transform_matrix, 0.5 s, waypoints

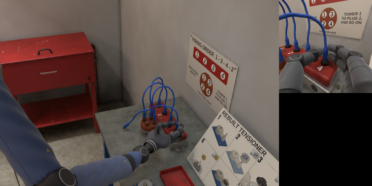R 863 -328 978, 91 41 -2, 41 -91 1, 11, tips 0 -17 176, 15 14 177, -15 17 178. Base. Camera 231 -1244 1865, 36 76 -54, 90 -43 1
matrix: 0.013 0.411 0.912 0.863 0.013 -0.912 0.410 -0.328 1.000 0.007 -0.018 0.978; gripper: 0.011; thumb: 0.000 -0.017 0.176; index: 0.015 0.014 0.177; middle: -0.015 0.017 0.178
base: 0.000 0.000 0.000

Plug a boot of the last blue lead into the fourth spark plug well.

matrix: 0.101 0.411 0.906 0.866 0.049 -0.912 0.408 -0.328 0.994 0.003 -0.112 0.979; gripper: 0.014; thumb: 0.000 -0.018 0.177; index: 0.015 0.015 0.178; middle: -0.015 0.016 0.178
